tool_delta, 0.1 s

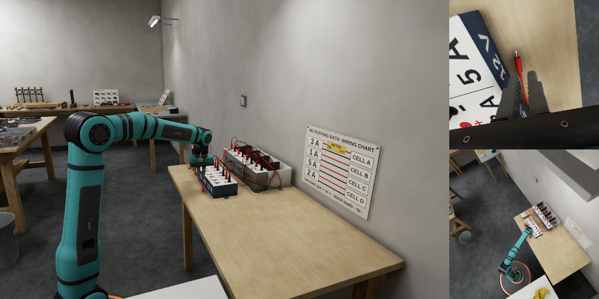R -113 534 1293, -3 99 10, -96 0 -27, 11. Camera 619, 0 28 96, 100 -1 0

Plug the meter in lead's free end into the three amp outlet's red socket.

R502499504500500500500
